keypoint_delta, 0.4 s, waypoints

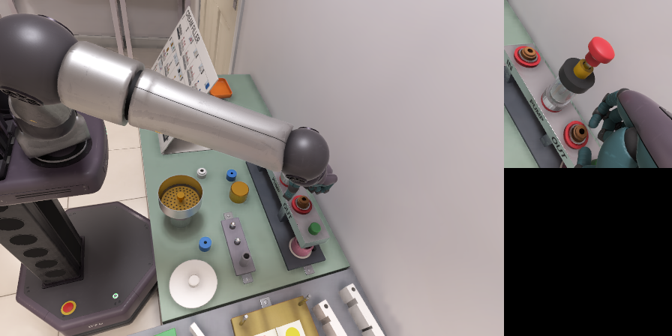R 200 489 370, 0 100 0, 70 0 71, 15, tips 17 26 106, 17 68 108, 7 43 74, -10 40 66, -21 39 60. Base. Camera 1476, 15 75 64, 98 -19 0

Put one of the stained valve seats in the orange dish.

R423483552486500508509501490t500500500i500500500m500501500r500500500l501500499 B500500500
